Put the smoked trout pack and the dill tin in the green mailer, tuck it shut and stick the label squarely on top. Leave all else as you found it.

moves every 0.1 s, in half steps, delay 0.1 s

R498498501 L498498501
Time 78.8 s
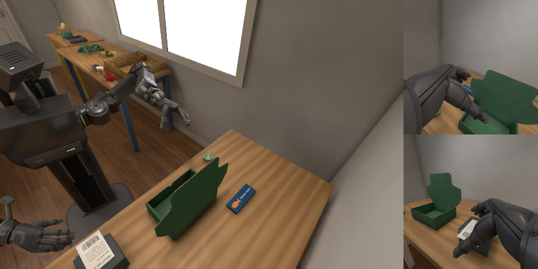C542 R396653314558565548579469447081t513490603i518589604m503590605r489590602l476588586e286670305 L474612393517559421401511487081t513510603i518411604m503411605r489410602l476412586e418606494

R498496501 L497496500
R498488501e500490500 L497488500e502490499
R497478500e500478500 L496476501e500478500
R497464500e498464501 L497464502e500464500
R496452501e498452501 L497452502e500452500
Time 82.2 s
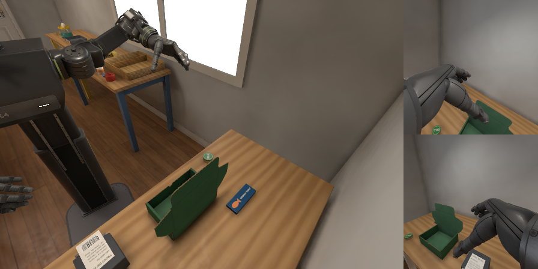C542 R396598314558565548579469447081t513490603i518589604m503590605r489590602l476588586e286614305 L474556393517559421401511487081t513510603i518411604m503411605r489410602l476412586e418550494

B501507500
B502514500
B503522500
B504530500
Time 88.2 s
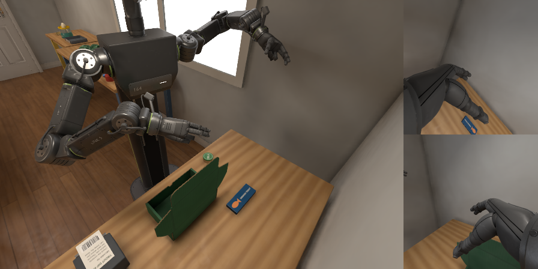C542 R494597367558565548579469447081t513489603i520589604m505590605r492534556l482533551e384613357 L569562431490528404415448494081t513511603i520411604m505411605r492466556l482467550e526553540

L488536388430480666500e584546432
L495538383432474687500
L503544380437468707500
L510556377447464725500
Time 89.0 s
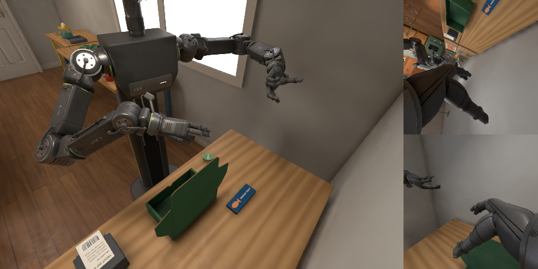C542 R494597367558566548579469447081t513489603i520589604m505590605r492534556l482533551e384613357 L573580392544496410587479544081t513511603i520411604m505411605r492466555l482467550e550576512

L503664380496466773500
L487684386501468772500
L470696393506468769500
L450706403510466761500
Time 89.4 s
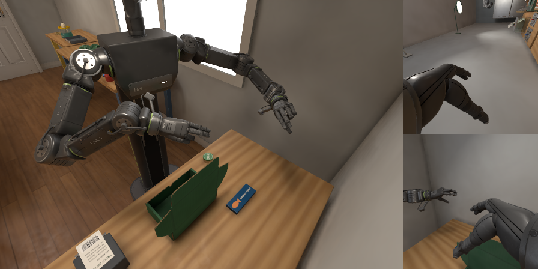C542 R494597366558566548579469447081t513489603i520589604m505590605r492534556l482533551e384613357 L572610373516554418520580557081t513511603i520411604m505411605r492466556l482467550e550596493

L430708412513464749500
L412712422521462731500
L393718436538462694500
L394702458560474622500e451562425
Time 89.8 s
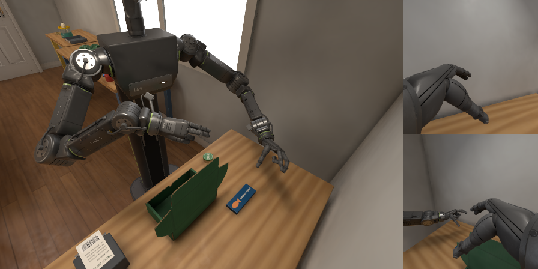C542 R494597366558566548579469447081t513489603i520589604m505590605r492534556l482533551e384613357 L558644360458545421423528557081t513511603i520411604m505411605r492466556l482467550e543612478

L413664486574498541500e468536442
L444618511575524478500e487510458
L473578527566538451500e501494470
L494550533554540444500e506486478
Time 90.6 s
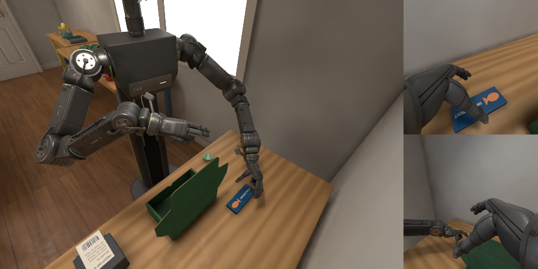C542 R494597366558565548579469447081t513489603i520589604m505590605r492534556l482533551e384613357 L549673365462586467435500576081t513511603i520411604m505411605r492466555l482467550e540615469

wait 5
L497498502
hold
L497496502
hold
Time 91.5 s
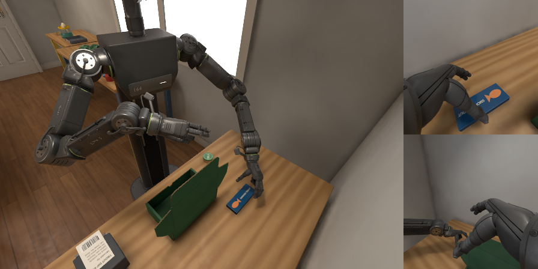C542 R494597366558565549579469447081t513489603i520589604m505590605r492534556l482533551e384613357 L549673365463588469436500577081t513511603i520411604m505411605r492466556l482467550e540614469

hold
hold
R480500468503510505500 L493522500t500498501i500505501m500502500
R459502433507518510500 L489544498t500495501i500508501m500505500
R444504405509526513500 L487562495
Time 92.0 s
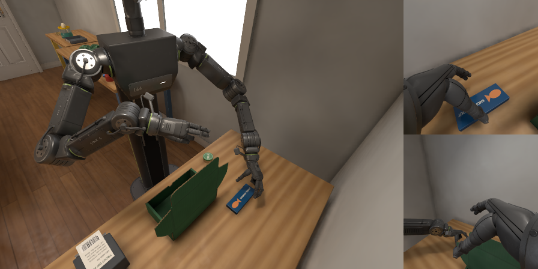C542 R492597364558566548578471445081t513489603i520589604m505590605r492534556l482533551e381612357 L548674365463588469436500577081t513510604i520414605m505411605r492466556l482467550e539615468

R437506395509530513500 L485566493500500500500t500495501i500505500m500505500
R434506395509530513500 L487560495t500494500i500505500m500505500
R433506396510532515500 L489548495i500505500m500505500
R431508397509532516500 L494530499500500500500t500495500i500505500m500505500
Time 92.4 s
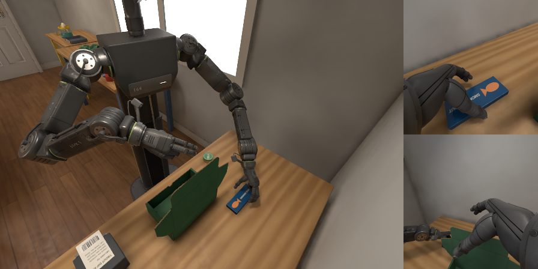C542 R483599347561567542570480432081t513489603i520589604m505590605r492534556l482533551e372607357 L546685364463587469436500577070t513502605i520422605m505418605r492466556l482467550e535619464

R429512401510534517500 L496518501t500495500i500505500m500505500
R427516405510534517500 L497508500t500494500i500505500m500505500
R427520412512534516500 L498504501i500505500m500505500
R446516438508526511500 Lt500495500i501500500m500505500
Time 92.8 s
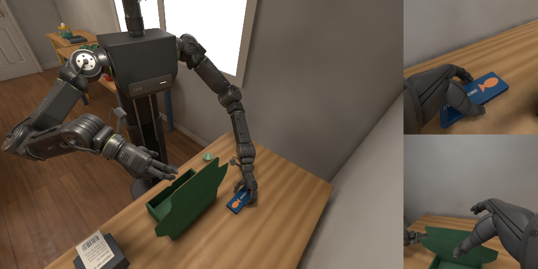C542 R471601331561571535558490419081t513489603i520589604m505590605r492534556l482533551e364602357 L546688364463587469436500577058t513496604i520427605m505424605r492466556l482467550e534620463

R468508466 Lt500495500i500499500m500505500
Lt499500500m500505500
Lt500501500m500505500
Lt500495500i500503500m500502500
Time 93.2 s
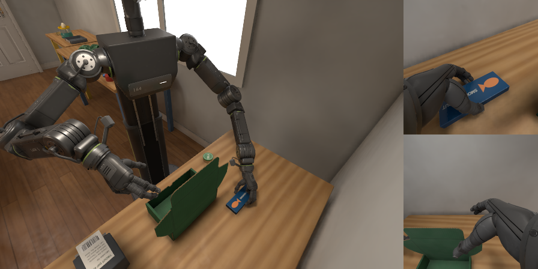C542 R466603324562572532550495414081t513489603i520589604m505590605r492534556l482533551e362601358 L546688364463587469436500577055t513495604i520427605m505428605r492466555l482467550e534620463

Lt500488500i500506500m500503500r500500498l500500498
Lt501482499i500507500m500504499
Lt500485499m500505499r500500497l501500498
Lt501485499i499508500m500507499l501500498
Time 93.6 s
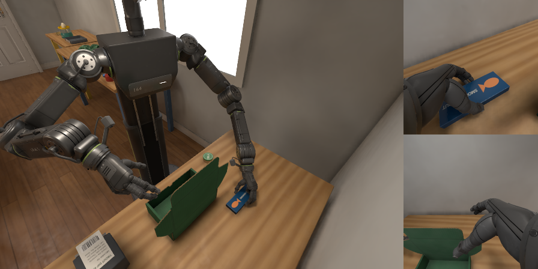C542 R466603324562572532550495414081t513489603i520589604m505590605r492534556l482533551e362601358 L546688364463588469436500577052t513492605i520428605m505429605r492466554l482467548e534620463

R499498506 Lr500500498
Lr500500498l500500498
Lr500500498l500500498
hold
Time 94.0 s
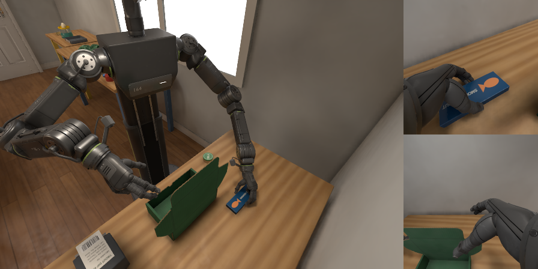C542 R466603324562572532550495414081t513489603i520589604m505590605r492534556l482533551e362601358 L546688364463587469436500577051t513492605i520428605m505429605r492467550l482467545e534620463

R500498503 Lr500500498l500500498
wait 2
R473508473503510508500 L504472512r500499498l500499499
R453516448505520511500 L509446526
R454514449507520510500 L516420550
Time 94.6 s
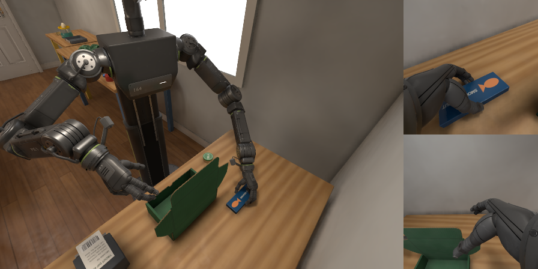C542 R463604321561573530547497412081t513489603i520589604m505590605r492534556l482533551e360600358 L547685365463588469436500577049t513491605i520431605m505428606r492466548l482466544e536619465

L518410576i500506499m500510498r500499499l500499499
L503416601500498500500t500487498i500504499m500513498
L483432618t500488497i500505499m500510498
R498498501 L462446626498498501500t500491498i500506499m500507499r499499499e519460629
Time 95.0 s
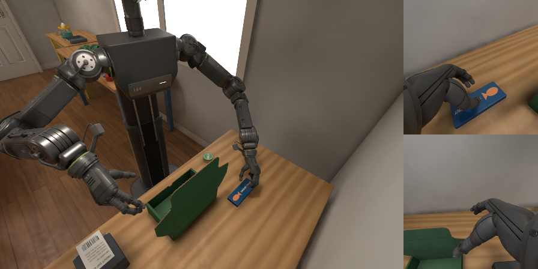C542 R459605317561574528542500409081t513489603i520589604m505590605r492534556l482533551e359599358 L548672379464588469435500576026t514478603i519438604m505439604r492465547l482465543e542614483

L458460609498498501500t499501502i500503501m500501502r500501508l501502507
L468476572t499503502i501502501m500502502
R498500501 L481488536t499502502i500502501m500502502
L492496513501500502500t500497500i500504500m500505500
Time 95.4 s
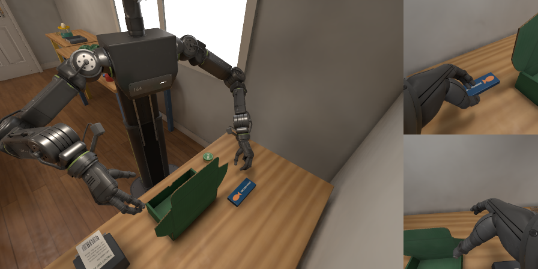C542 R459605317561574528542500409081t513489603i520589604m505590605r492534556l482533551e359599358 L543667392464587468434501575022t513477604i520442605m505442605r492466555l482467549e543609497

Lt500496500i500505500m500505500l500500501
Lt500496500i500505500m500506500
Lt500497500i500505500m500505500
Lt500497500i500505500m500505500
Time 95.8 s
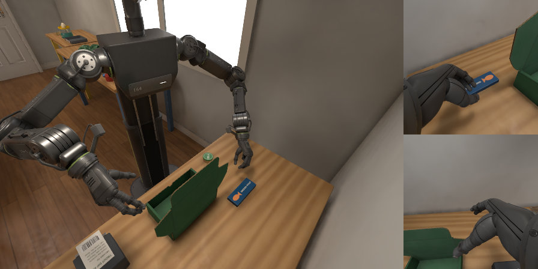C542 R459605317561574528542500409081t513489603i520589604m505590605r492534556l482533551e359599358 L543667392463587468434500575012t513473604i520448605m505449606r492466555l482467550e543609497

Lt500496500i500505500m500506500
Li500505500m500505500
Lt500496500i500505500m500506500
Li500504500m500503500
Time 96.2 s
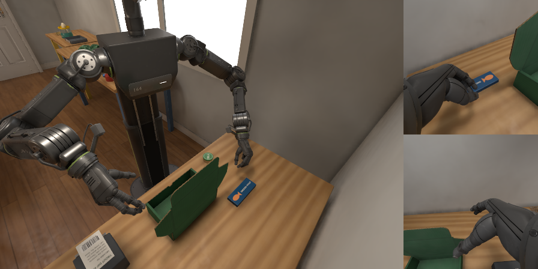C542 R459605317561574528542500409081t513489603i520589604m505590605r492534556l482533551e359599358 L543667392463587468434500575002t513469604i520454605m505455606r492466555l482467550e543609497

L508506480502496499500t500507500i500492500m500491500
L523516446500492497500t499513500i500486500m500484500
L533526420502490496500t500518500i500483500m500480500
L538528412504488495500t500519500i500481500m500480500
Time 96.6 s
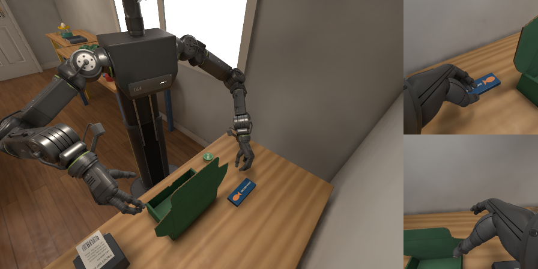C542 R459605317561574528542500409081t513489603i520589604m505590605r492534556l482533551e359599358 L546669386465588468432500573023t513478605i520443606m505443606r492466555l482467550e542612490

L531524423t500519500i500481500m500481500
L521516443502492496500t500519500i500480500m500481500
L511510467t500519499i500481499m500482499
L506504484t500515498i500486498m500485499
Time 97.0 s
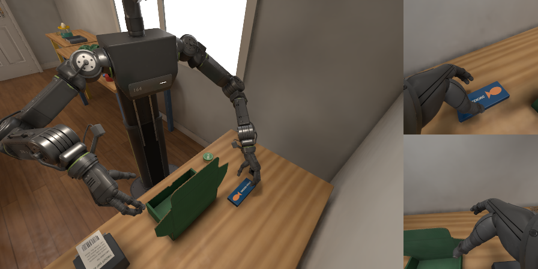C542 R459605317561574528542500409081t513489603i520589604m505590605r492534556l482533551e359599358 L550673375468589468429500570070t513501605i520419606m505419606r492466555l482467550e540616479

hold
Lt500504499m500496500
hold
hold
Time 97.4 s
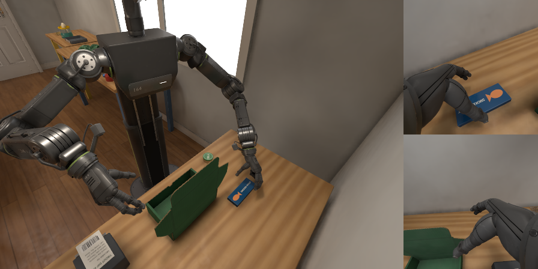C542 R459605317561574528542500409081t513489603i520589604m505590605r492534556l482533551e359599358 L550673374469589467428500570081t513511603i520411604m505410605r492466555l482467550e540617478

hold
hold
hold
L501500504
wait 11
L496520498t500496501i500502501m500501500
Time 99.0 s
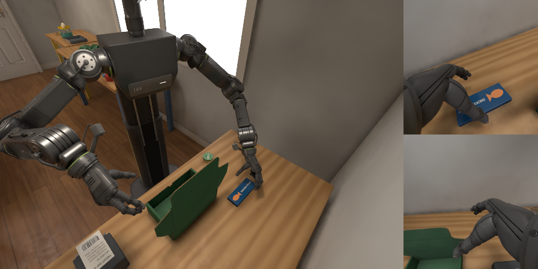C542 R459605317561574528542500409081t513489603i520589604m505590605r492534556l482533551e359599358 L551673374469589467428500570081t513511603i520411604m505410605r492466555l482467550e540617478

L492544496500498500500t500490501i500510501m500505500
L489562491i500509501
L489566491t500493501m500505500
L489558491t500494500i500505500m500505500
